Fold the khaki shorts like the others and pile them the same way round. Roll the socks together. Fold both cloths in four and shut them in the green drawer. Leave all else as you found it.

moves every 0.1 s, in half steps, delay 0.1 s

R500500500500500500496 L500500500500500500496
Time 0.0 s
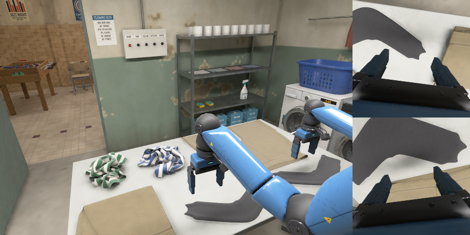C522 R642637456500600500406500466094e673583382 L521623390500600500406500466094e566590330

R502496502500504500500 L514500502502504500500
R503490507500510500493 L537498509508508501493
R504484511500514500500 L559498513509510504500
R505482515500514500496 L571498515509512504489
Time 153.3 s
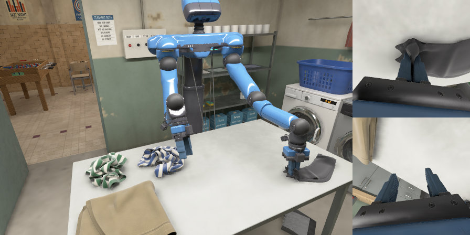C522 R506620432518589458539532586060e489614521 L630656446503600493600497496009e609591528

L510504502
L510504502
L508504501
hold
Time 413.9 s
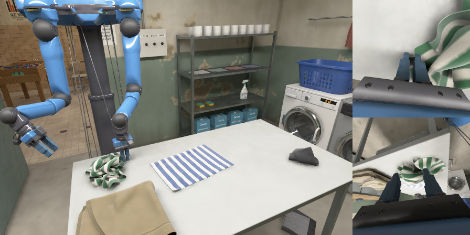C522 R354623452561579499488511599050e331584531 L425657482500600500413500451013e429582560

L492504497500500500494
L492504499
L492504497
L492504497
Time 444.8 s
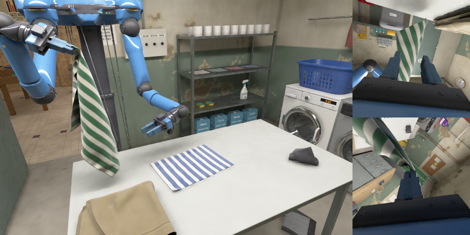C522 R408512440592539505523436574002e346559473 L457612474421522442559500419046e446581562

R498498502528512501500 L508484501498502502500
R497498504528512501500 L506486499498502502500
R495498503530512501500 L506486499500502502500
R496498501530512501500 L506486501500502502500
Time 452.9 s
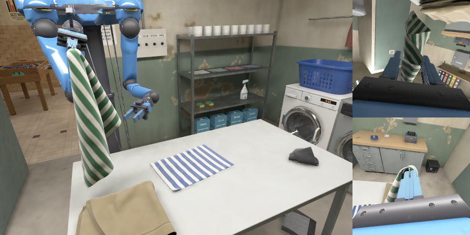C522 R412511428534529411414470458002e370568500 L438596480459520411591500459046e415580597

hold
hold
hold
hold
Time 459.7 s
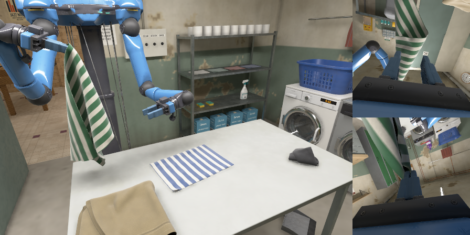C522 R402511445592534518487483598002e341560473 L460587472417515446554500416046e450579558

hold
R500498500472490495500
R500498500445480488500
R500500500437478487500
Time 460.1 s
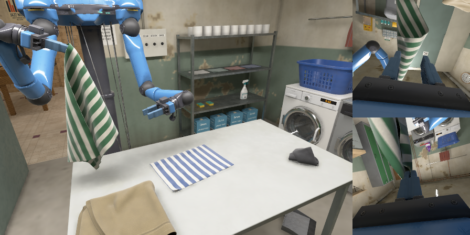C522 R402511445592534518481498598002e341560473 L460587472417515446554500416046e450579558

R498500502437478487500
R500498502439476489500
R500498500439476489500
R500500500437478487500
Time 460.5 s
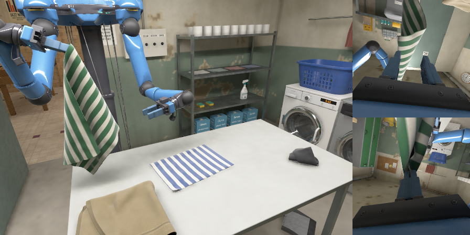C522 R402511445592535518466545583002e341560473 L460587472417515446554500416046e450579558

R500500500437478487500
R500500502437478487500
R500498502437476487500
R500498500437476489500
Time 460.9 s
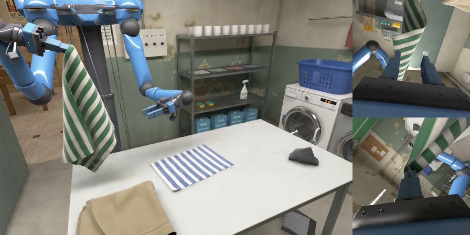C522 R402511445592534518462581545002e341560474 L460587472417515446554500416046e450579558

R500500500437478489500
R500500500439478487500
R498498502443478488500
R498498502465486492500
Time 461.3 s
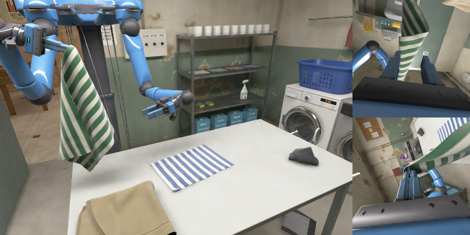C522 R402511445592534518466594496002e341560473 L460587472417515446554500416046e450579558

R500500500488496498500
hold
hold
hold
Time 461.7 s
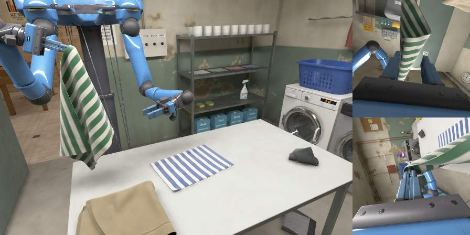C522 R402511445592534518468594485002e341560473 L460587472417515446554500416046e450579558

hold
hold
hold
hold
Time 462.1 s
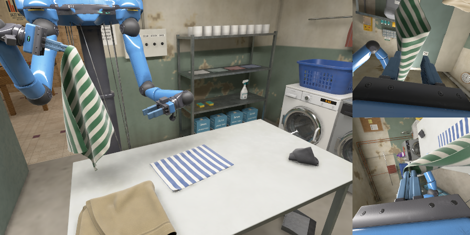C522 R402511445592534518468594485002e341560473 L460587472417515446554500416046e450579558

hold
hold
hold
hold
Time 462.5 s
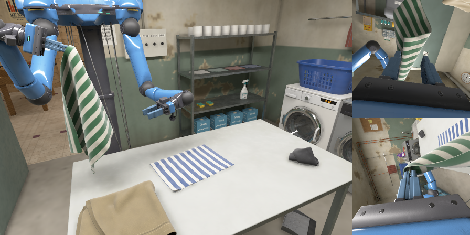C522 R402511445592534518468594485002e341560473 L460587472417515446554500416046e450579558

hold
hold
hold
hold
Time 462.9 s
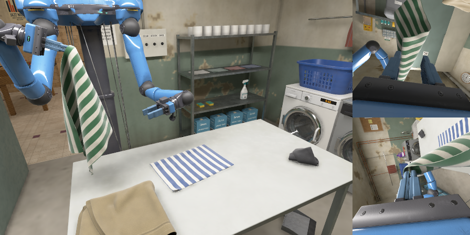C522 R402511445592534518468594485002e341560473 L460587472417515446554500416046e450579558

hold
hold
hold
hold
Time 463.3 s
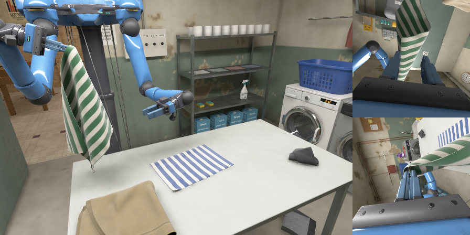C522 R402511445592534518468594485002e341560473 L460587472417515446554500416046e450579558

hold
hold
hold
hold
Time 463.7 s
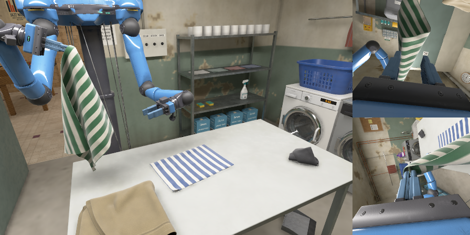C522 R402511445592534518468594485002e341560473 L460587472417515446554500416046e450579558

hold
hold
hold
hold
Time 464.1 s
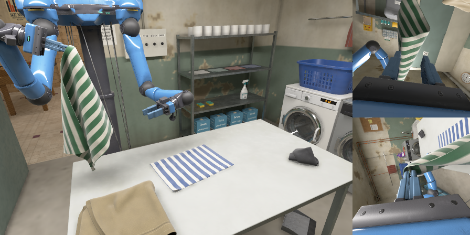C522 R402511445592534518468594485002e341560473 L460587472417515446554500416046e450579558

hold
hold
hold
hold
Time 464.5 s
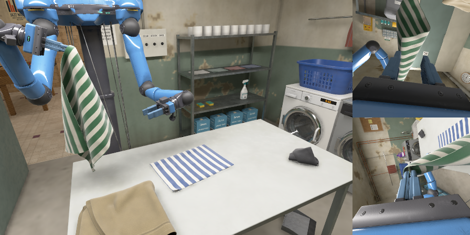C522 R402511445592534518468594485002e341560473 L460587472417515446554500416046e450579558

hold
hold
hold
hold
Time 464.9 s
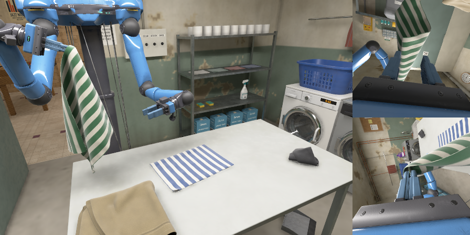C522 R402511445592534518468594485002e341560473 L460587472417515446554500416046e450579558

hold
hold
hold
hold
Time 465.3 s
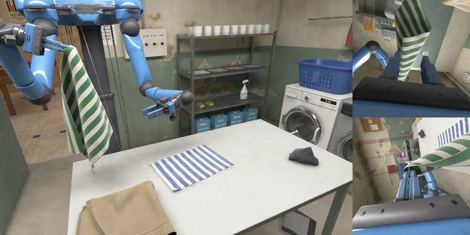C522 R402511445592534518468594485002e341560473 L460587472417515446554500416046e450579558

hold
hold
hold
hold
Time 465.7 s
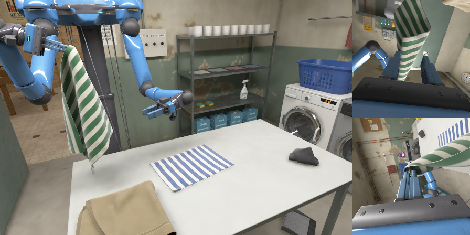C522 R402511445592534518468594485002e341560473 L460587472417515446554500416046e450579558

hold
hold
hold
hold
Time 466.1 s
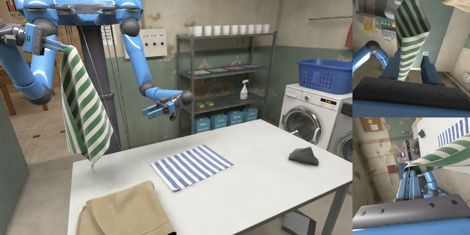C522 R402511445592534518468594485002e341560473 L460587472417515446554500416046e450579558

hold
hold
hold
hold
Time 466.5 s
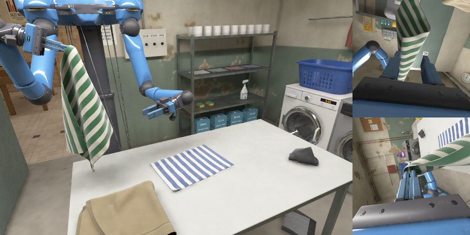C522 R402511445592534518468594485002e341560473 L460587472417515446554500416046e450579558

hold
hold
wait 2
L498500500
R502498498498508500500 L494500497498494500500
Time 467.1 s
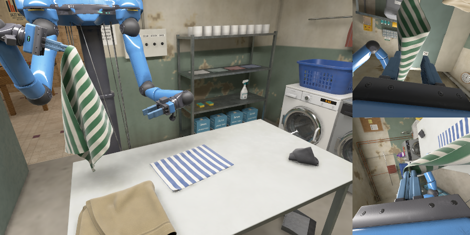C522 R402511445592534518468594485002e341560473 L460587472417515446554500416046e450579558

R505498493498518500500 L489500494498488500500
R506498491500520500500 L485500493500484502500
R508498491500520500500 L483502493500484502500
R508500489500520500500 L479502490498484502500
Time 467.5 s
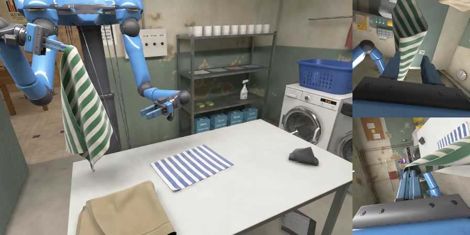C522 R403511443593535508466593488002e342561475 L458587470421515440561500420046e447581561

R510500490498520498500 L480502488498484500500
R510500490498520498500 L480502488500486500500
R510498490500520500500 L479502490500486502500
R508498491500520500500 L477502490498484502500
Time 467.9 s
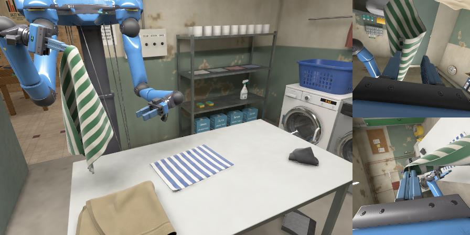C522 R405511441594534494466594493002e343564478 L454588468429514431569500428046e440582566

R507500493500520500500 L479502490498484502500
R507500495500522500500 L479502490500486502500
R509498495500522500500 L477502490500486500500
R511498496500520500500 L475502490498484500500
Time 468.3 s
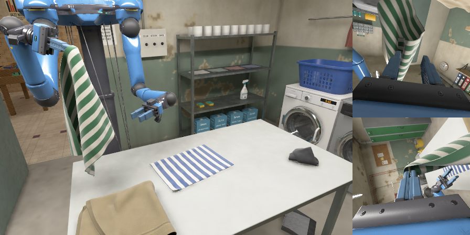C522 R407511439592534479465594499002e346565480 L449589465437513423577500437046e434583572

R511500496500520500500 L474502487498484502500
R509500495500520500500 L474502487498486502500
R509500495500520500500 L476502488500486500500
R509498495500520500500 L478502488500486500500
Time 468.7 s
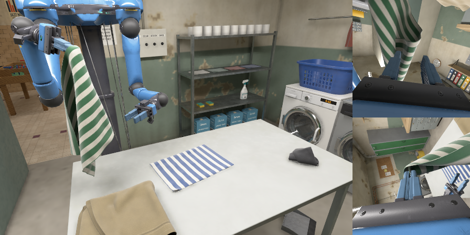C522 R409511438587534465465594505002e349566483 L443589463446511416584500446046e430584578

R507498497500520500500 L480502488498486502500
R505498497500520500500 L483500491498486502500
R505500497500518500500 L489500494500486502500
R502500500500512500500 L494500497500492500500
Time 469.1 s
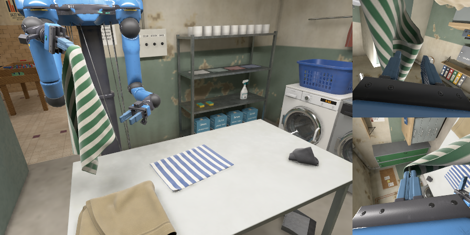C522 R411511437581534452466594510002e354567486 L438590460456510411590500455046e427583583

hold
hold
hold
hold
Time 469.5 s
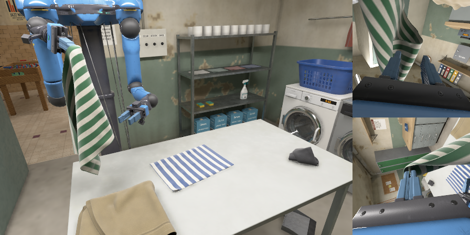C522 R411511437578534447467594512002e355568488 L438590460459510409591500459046e426583584

hold
hold
hold
hold
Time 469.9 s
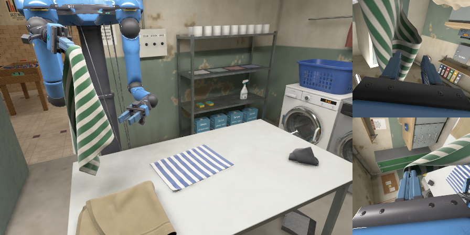C522 R411511437578534448467594512002e355568488 L438590459459510409591500459046e426583584

hold
hold
hold
hold
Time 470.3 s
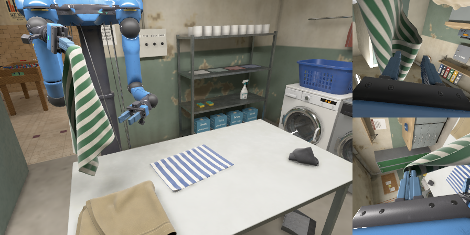C522 R411511437578534448467594512002e355568488 L438590459459510409591500459046e426583584

hold
hold
hold
hold
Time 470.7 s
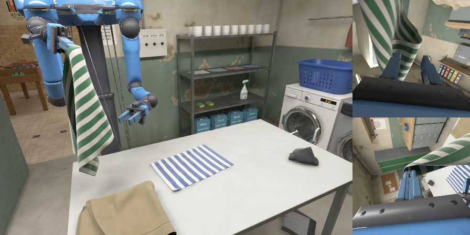C522 R411511437578534448467594512002e355568488 L438590459459510409591500459046e426583584

hold
hold
hold
hold
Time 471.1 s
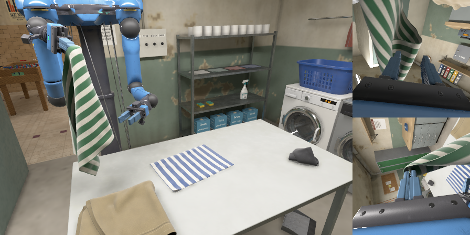C522 R411511437578534448467594512002e355568488 L438590459459510409591500459046e426583584

hold
hold
hold
hold
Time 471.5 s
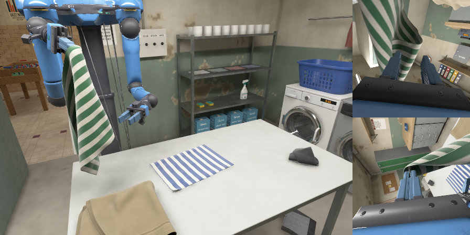C522 R411511437578534448467594512002e355568488 L438590459459510409591500459046e426583584

hold
hold
hold
hold
R500500498500508500500 L500498500498502502500
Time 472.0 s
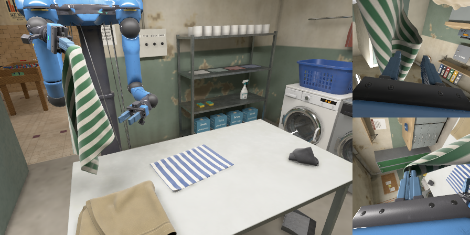C522 R411511437578534448467594512002e355568488 L438590459459510409591500459046e426583584

R502500498500516500500 L498498498
R502498500500520500500 L499498496498504502500
R504498503500520500500 L496498497498506502503
R504498503500518500500 L496500497
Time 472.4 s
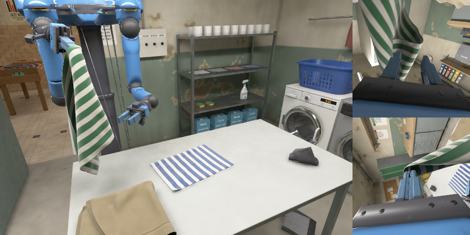C522 R412511436571534439469594516002e358568490 L437589459456508410590500456046e427583583

R504500503500518500500 L497500495498504500504
R504500503500520500500 L497498493498506500500
R504500501500520500500 L497498493498506502506
R504498501500518500500 L497498495498504502500
